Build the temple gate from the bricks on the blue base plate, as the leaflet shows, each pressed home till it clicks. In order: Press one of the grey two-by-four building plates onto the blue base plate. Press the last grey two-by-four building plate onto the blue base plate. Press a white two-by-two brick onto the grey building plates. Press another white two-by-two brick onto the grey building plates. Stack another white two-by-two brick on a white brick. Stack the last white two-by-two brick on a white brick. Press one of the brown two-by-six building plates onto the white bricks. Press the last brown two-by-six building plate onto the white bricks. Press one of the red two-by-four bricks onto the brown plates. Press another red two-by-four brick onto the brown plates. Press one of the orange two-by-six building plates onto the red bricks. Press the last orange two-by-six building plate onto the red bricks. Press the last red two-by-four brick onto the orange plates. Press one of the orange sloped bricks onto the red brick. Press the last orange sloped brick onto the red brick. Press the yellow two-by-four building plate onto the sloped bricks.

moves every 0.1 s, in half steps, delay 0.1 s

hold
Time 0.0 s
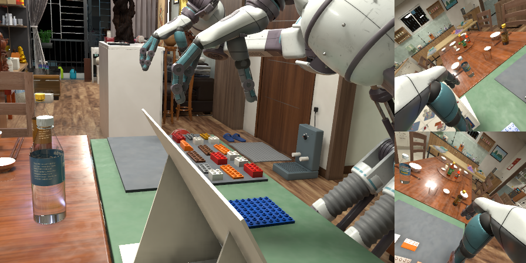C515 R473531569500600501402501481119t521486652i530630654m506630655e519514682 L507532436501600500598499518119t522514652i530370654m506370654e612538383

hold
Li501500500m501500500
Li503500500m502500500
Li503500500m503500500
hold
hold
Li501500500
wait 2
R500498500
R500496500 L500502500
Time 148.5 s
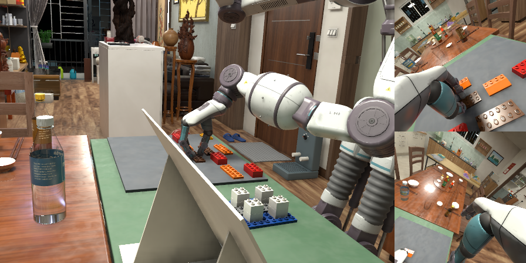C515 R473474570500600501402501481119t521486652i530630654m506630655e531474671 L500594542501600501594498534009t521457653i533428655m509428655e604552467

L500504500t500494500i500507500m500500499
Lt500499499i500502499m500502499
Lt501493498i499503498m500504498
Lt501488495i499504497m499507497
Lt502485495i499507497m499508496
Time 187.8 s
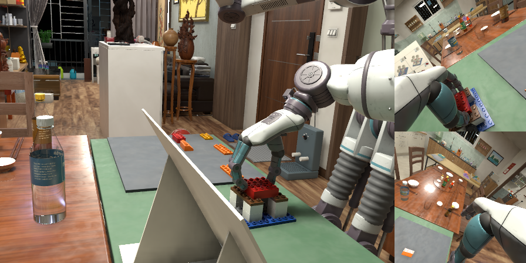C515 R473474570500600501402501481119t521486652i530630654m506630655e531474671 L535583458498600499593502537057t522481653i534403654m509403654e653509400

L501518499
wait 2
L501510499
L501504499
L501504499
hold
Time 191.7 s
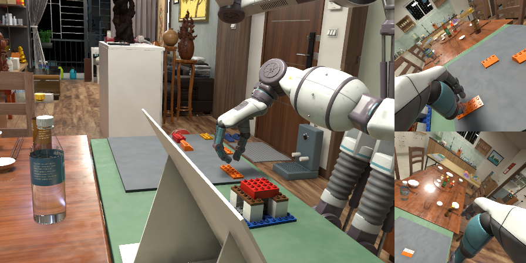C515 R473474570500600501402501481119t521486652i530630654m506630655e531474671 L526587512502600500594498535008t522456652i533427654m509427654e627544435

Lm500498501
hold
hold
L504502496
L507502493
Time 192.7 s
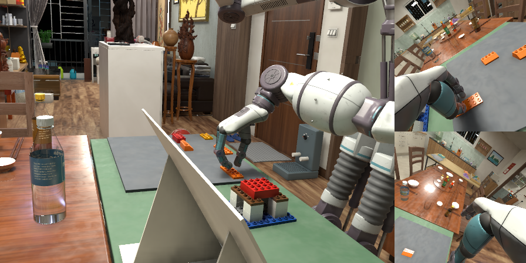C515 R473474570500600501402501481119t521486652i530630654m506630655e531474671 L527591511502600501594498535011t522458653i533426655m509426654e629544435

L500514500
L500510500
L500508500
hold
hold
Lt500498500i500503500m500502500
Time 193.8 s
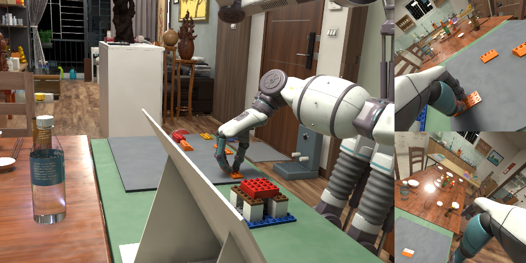C515 R473474570500600501402501481119t521486652i530630654m506630655e531474671 L527594511501600501594498535004t521454654i534431655m509429655e630544435

Lt501490496i499508498m499507497
Lt502485495i498509498m499509497
hold
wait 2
L501500499
L501496499
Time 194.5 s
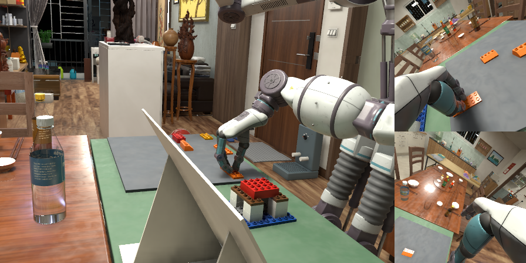C515 R473474570500600501402501481119t521486652i530630654m506630655e531474671 L526594511501600501594499535002t521454654i533434655m509429655e630544435

L500486500
L500478500e489494494
L500472500
L500472500
L500478500
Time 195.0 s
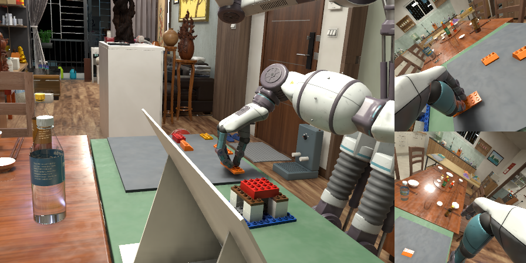C515 R473474570500600501402501481119t521486652i530630654m506630655e531474671 L527589511501600501594499535002t521454654i533433655m509429655e629543434

L500486500
hold
L500496500
hold
hold
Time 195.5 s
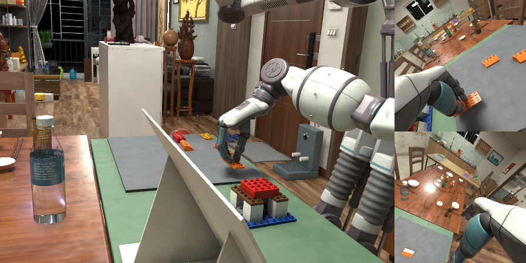C515 R473474570500600501402501481119t521486652i530630654m506630655e531474671 L527586511501600501594498535002t521454654i533433655m509429655e628543434

L501492496
L504482487
L509474469
L513472448
L519472425e533454437
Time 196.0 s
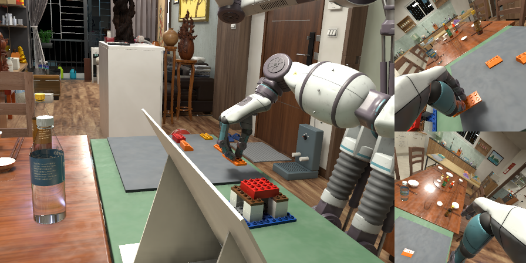C515 R473474570500600501402501481119t521486652i530630654m506630655e531474671 L528582507501600501594499535002t521454654i533433655m509429655e629542431

L522474408500498500500e543442424
L523476401e550434420
L526478401500498500500e553428423
L525476400500498503500e554420424
L525474400
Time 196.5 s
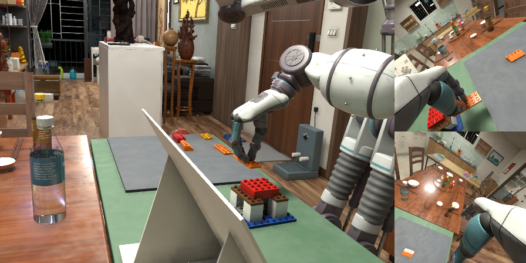C515 R473474569500600501402501481119t521486652i530630654m506630655e531474671 L534575483501600501593499536002t521454654i533433655m509429655e640527413

L525480403
L523480407
L520490418500498500500
L517500432
L510516453
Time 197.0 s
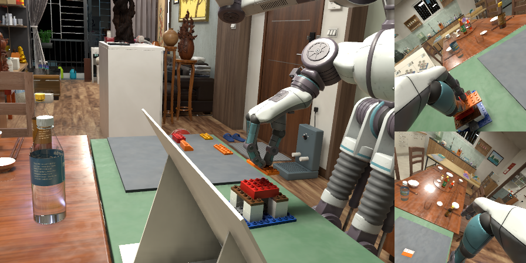C515 R473474569500600501402500481119t521486652i530630654m506630655e531474671 L539571459499600501593500537002t521454654i533433655m509429655e654504397

L506526472
L501524487e506494497
L501516496499500501500e501498499
hold
hold
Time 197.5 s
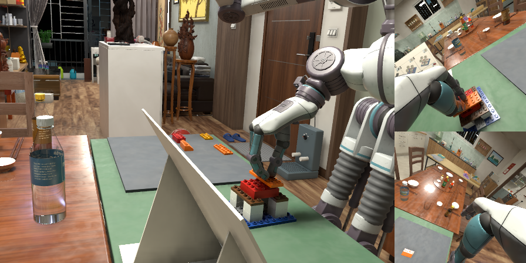C515 R473474570500600501402500481119t521486652i530630654m506630655e531474671 L541576454499600501593501537002t521454654i533433655m509429655e657499394

hold
hold
L501504501
L501506501
L500508500500498500500
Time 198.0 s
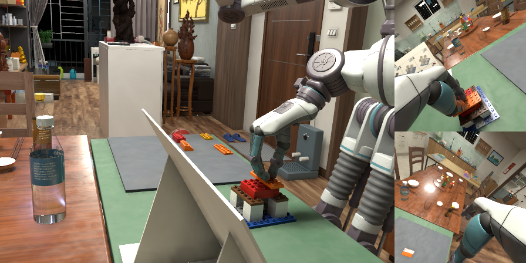C515 R473474570500600501402501481119t521486652i530630654m506630655e531474671 L541576454499600500593501537002t521454654i533433655m509429655e657499394

L500508500
L500510500
L500514500
L500522500
L501530501
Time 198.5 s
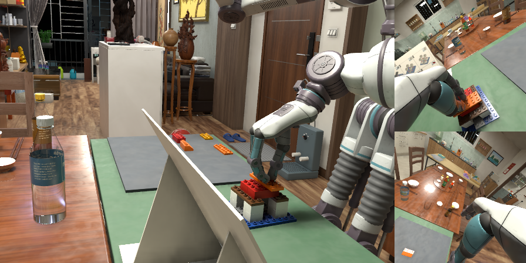C515 R473474570500600501402500481119t521486652i530630654m506630655e531474671 L541578454499600500592501538002t521454654i533433655m509430655e657500395

L501536501
L501536501
hold
L500534500
L500520500
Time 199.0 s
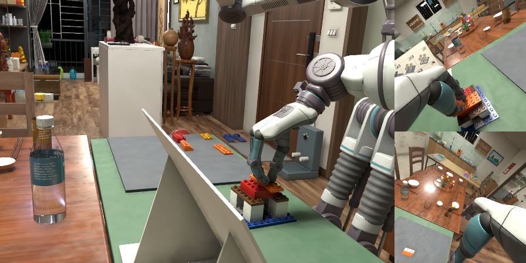C515 R474475570500600501402501481119t521486652i530630654m506630655e531474671 L541578454498600500592501538002t520454654i533434655m509430655e657501395

L501506499
L501504501
hold
L501504501
hold
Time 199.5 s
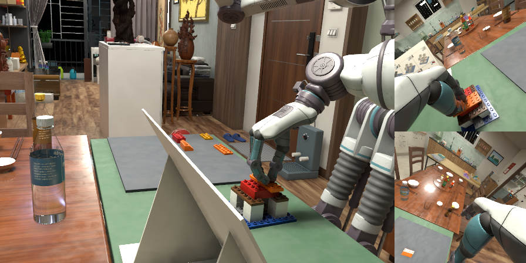C515 R473474570500600501402501481119t521486652i530630654m506630655e531474671 L541578454499600500592501538002t520454654i533433655m509430655e657501395

Lt502485495
Lt502490496i500504498m500505497
L500502500t501498498i501496500m500500498
Lt501504500i501491501m500497499
L500500500i500492500m500496499
L500498503t500505500m500497500
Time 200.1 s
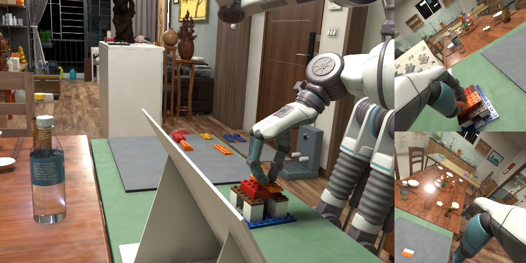C515 R473474570500600501402500481119t521486652i530630654m506630655e531474671 L541578454499600500592501538005t521454653i534430655m509428654e657501395

L501496501t500504500i500499499
L501492501t500502500i500501500
L500486503t500500501i500501500
L497480520t500499500
L493476541
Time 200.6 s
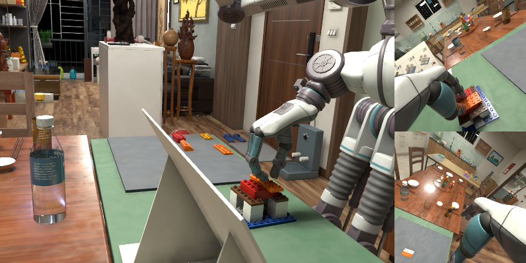C515 R473474570500600501402500481119t521486652i530630654m506630655e531474671 L541576454499600500592501538013t521459653i534426655m509426654e657500395

L488482571
L487494592500502497500e456578546
L484504606e447590558
L482508607e446592568
L484512609e444590575
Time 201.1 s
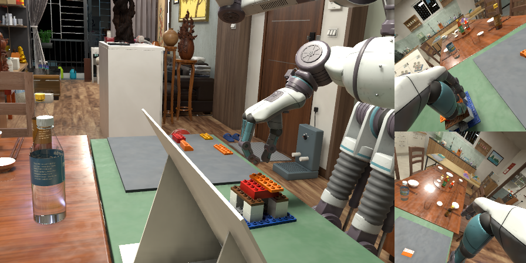C515 R473474570500600501402500481119t521486652i530630654m506630655e531474671 L538573473500600501593500537012t521458653i534426655m509426654e649516404

L482510607e444582577
L482510610e443576582
L482512610
L484512609
L484512609500502497500
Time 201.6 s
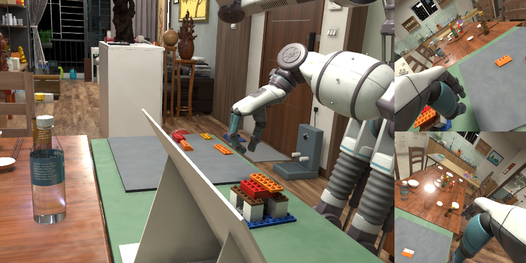C515 R473474570500600501402501481119t521486652i530630654m506630655e531474671 L533575501500600500593500537012t521458653i534426655m509426654e634537424

L484510609e444548586
L482510607e444540586
L482510607e450538589
L484510609e453534592
L484510609500502500500e456530592
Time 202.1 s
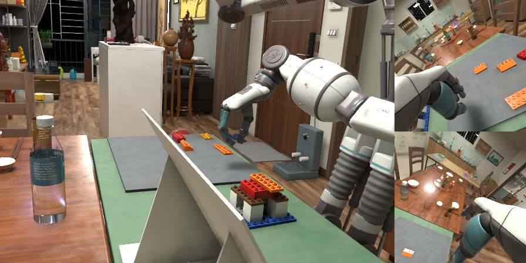C515 R473474570500600501402501481119t521486652i530630654m506630655e531474671 L529578529501600500593499536012t521458653i534426655m509426654e620550448

L482510607e458524592
L484512603e461518589
L484514595e467514580
L487520581501502499500e477510568
L490526564e486508554
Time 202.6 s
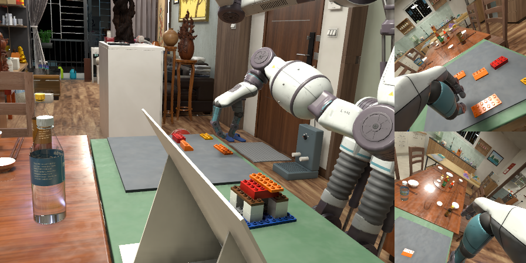C515 R473474570500600501402500481119t521486652i530630654m506630655e531474671 L524581556501600500593499536012t521458653i534426655m509426654e609555472

L493528541e494504531
L498530521501500501500
L501522507
L501514501
L499506499
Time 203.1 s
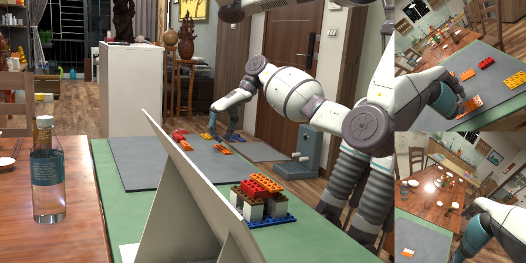C515 R473474570500600501402501481119t521486652i530630654m506630655e531474671 L523588567502600500594498535012t521458653i534426655m509426654e608557480

hold
hold
hold
L504502496
L507502493
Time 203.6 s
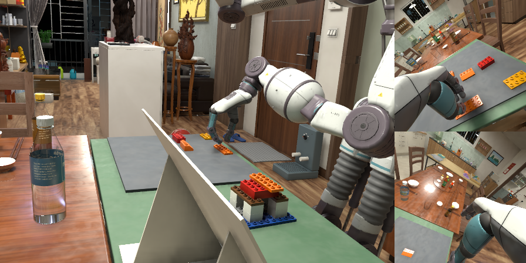C515 R473474570500600501402501481119t521486652i530630654m506630655e531474671 L523588566501600501594498535012t521458653i534426655m509426654e608557480

L506506494
L501510499
L501516501
L501520501
L500520500
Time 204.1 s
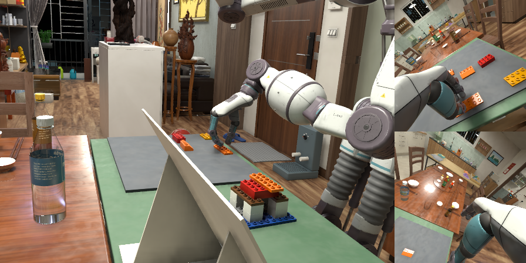C515 R473474570500600501402501481119t521486652i530630654m506630655e531474671 L524591566501600501594498535012t521458653i534426655m509426654e610557479

L500516500
L500510500
hold
L500502500
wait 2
Lt500499500i500502500m500501500
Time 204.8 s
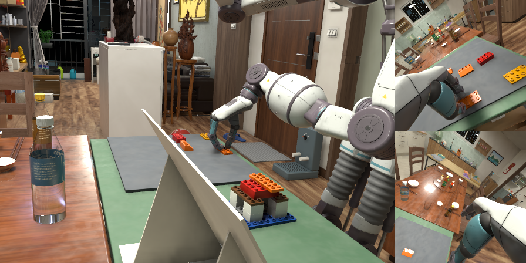C515 R473474570500600501402501481119t521486652i530630654m506630655e531474671 L524594566502600501594498535012t521458653i534426655m509426654e611558479

Lt500496500i500505500m500505500
hold
Lt500496500i500505500m500505500
Lt500496500i500506500m499500500
Lt500496500
Lt501497499i499502499m500503499
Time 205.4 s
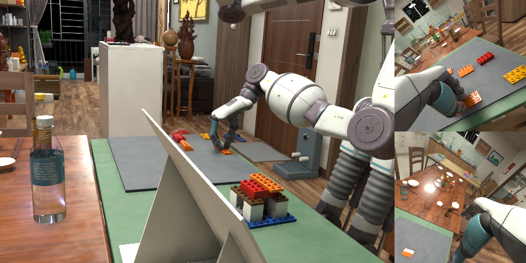C515 R473474570500600501402501481119t521486652i530630654m506630655e531474671 L524594565501600501594498535004t521454653i534432655m509429655e611557479

Lt501492497i499503498m500506498
Lt502487495i498505497m500508497
Lt502486495i498506497
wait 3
L500500500
L500494500
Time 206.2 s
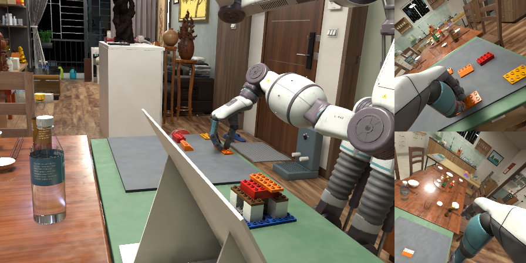C515 R473474570500600501402501481119t521486652i530630654m506630655e531474671 L524594566501600501594499535003t521454653i533432654m510429655e611557479

L500486500e490496496
L500478500
L500474500
L500474500
L500476500
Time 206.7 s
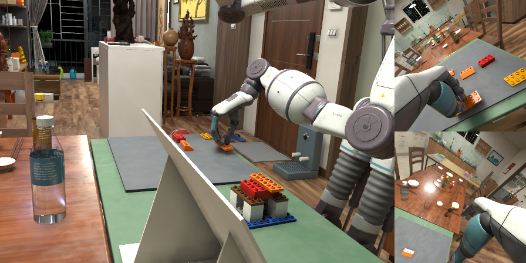C515 R473474570500600501402501481119t521486652i530630654m506630655e531474671 L524589565501600501594498535003t521454653i533432654m510429655e609557478

L500484500
L500492500
hold
hold
hold
L501498490
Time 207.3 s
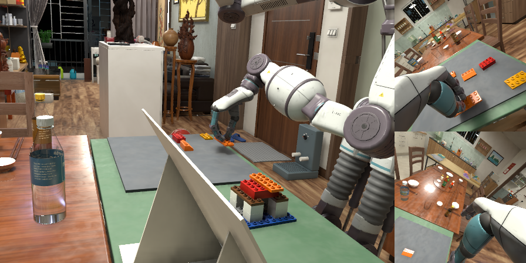C515 R473474570500600501402501481119t521486652i530630654m506630655e531474671 L524586565501600501594498535003t521454653i533432654m510429655e608557479

L502494476
L503492452
L505490431e516490436
L508488408e523484418
L511484394e530480408
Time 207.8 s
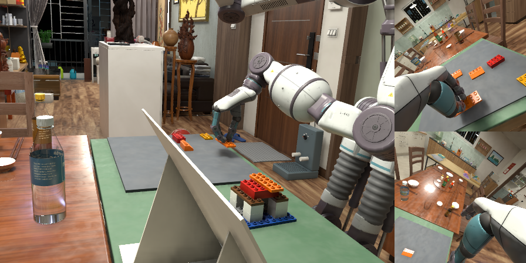C515 R473474570500600501402501481119t521486652i530630654m506630655e531474671 L525584554501600501594499535003t521454653i533432654m510429655e611556471

L509482387e536476405
L511484386e539472405
L508482385e540466407
L509482384e542460408
L508482385500498500500e542454408
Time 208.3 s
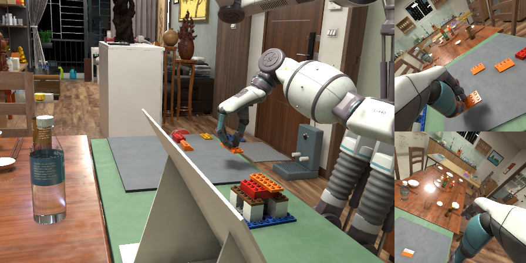C515 R473474570500600501402501481119t521486652i530630654m506630655e531474671 L527580525501600501594498535003t521454653i533432654m510429655e620549446

L511484386e544450411
L511484386e546446413
L509482387e547438414
L508482385497498500500e547432417
L509482384e550428420
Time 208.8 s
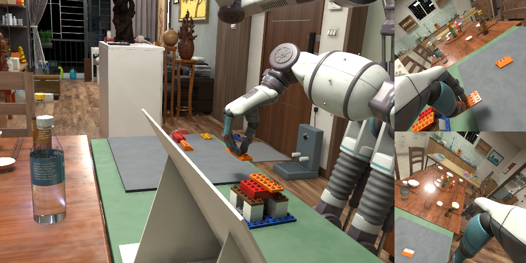C515 R473474570500600501402501481119t521486652i530630654m506630655e531474671 L529575495501600501593498536003t521454653i533432654m510429655e632535423

L511484386e550424423
L511484386e550418425
L508482388e547414431
L508486394e544416439
L509498407e540426452
